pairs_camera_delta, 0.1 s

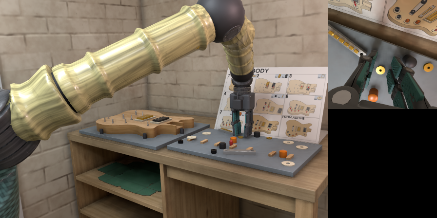R 302 84 1200, 6 98 21, 79 8 -61, 32. Camera 1257, -6 -98 -20

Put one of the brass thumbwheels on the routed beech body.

position x=+0 y=+7 z=+1 rotation rx=+0.1 ry=+0.0 rz=-0.1
